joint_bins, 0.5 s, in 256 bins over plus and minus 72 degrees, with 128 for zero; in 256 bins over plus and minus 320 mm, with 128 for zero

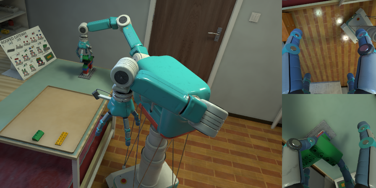R joints 23 120 -50 81 125 -71 3, 282 -710 945, 0 0 -100, 86 -51 0, 57, tips 0 -38 123, 76 0 122, 0 32 122, -76 0 121. L joints 122 72 -86 84 -60 108 -49, 451 314 1179, 0 0 -100, 1 -100 0, 126, tips 0 73 123, 73 0 123, 0 -73 123, -73 0 123. Torso joints 377. Base. Camera 709 817 1702, -45 -70 -55, -88 46 14

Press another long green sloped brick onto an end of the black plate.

127 126 124 120 130 128 128 84 128 128 128 128 128 128 128 128 128 128 128 128 128 128 128 128 128 128 128 255 128 128 128 128 128 128 128 128 128 128 128 128 128 128 128 128
